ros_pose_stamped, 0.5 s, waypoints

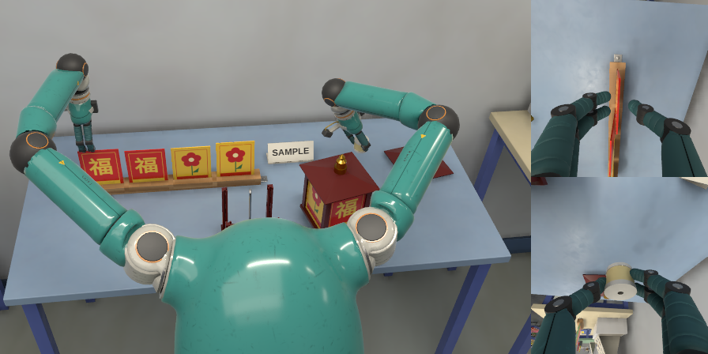R 580 -353 116, 15 -45 -88, 95 31 1, 29, tips 0 -24 145, 12 22 146, -12 23 147. L 581 406 174, 1 0 -100, 100 0 1, 24, tips 0 21 145, 12 -20 147, -12 -20 147. Base. Camera -735 136 1241, 72 -12 -68, -13 -99 3
right_pose: {position: {x: 0.5796, y: -0.3531, z: 0.1161}, orientation: {x: 0.570, y: 0.785, z: -0.141, w: 0.199}}
right_gripper: {position: 0.0288}
right_thumb: {thumb_x: 0.0000, thumb_y: -0.0235, thumb_z: 0.1446}
right_index: {index_x: 0.0115, index_y: 0.0215, index_z: 0.1461}
right_middle: {middle_x: -0.0115, middle_y: 0.0232, middle_z: 0.1466}
left_pose: {position: {x: 0.5811, y: 0.4062, z: 0.1737}, orientation: {x: 0.707, y: 0.707, z: 0.002, w: 0.002}}
left_gripper: {position: 0.0238}
left_thumb: {thumb_x: 0.0000, thumb_y: 0.0209, thumb_z: 0.1454}
left_index: {index_x: 0.0115, index_y: -0.0199, index_z: 0.1469}
left_middle: {middle_x: -0.0115, middle_y: -0.0199, middle_z: 0.1469}
base: {forward: 0.0000, left: 0.0000, turn_left: 0.000}

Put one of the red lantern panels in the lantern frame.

right_pose: {position: {x: 0.4905, y: -0.2011, z: 0.2179}, orientation: {x: 0.628, y: 0.741, z: -0.155, w: 0.183}}
right_gripper: {position: 0.0140}
right_thumb: {thumb_x: 0.0000, thumb_y: 0.0021, thumb_z: 0.1335}
right_index: {index_x: 0.0115, index_y: 0.0027, index_z: 0.1395}
right_middle: {middle_x: -0.0115, middle_y: 0.0011, middle_z: 0.1386}
left_pose: {position: {x: 0.5810, y: 0.4064, z: 0.1733}, orientation: {x: 0.707, y: 0.707, z: 0.002, w: 0.002}}
left_gripper: {position: 0.0239}
left_thumb: {thumb_x: 0.0000, thumb_y: 0.0213, thumb_z: 0.1458}
left_index: {index_x: 0.0115, index_y: -0.0204, index_z: 0.1470}
left_middle: {middle_x: -0.0115, middle_y: -0.0204, middle_z: 0.1469}
base: {forward: -0.0001, left: 0.0001, turn_left: 0.000}
